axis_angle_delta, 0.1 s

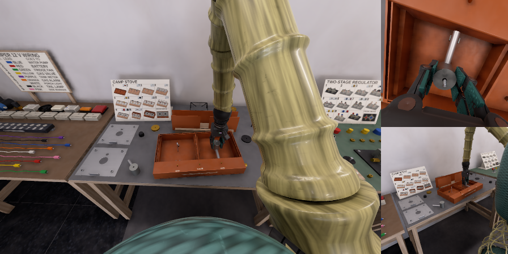R 594 -336 66, 0 0 -100, 24 97 0, 40. Base. Head -18 43. Camera 130 -26 693, 70 -23 -68, -31 -95 0

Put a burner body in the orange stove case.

position: 0.0 0.1 -1.1; rotation: 0.46 -0.89 0.05 0.1; gripper: 3.1
base: 0.0 0.0 0.0
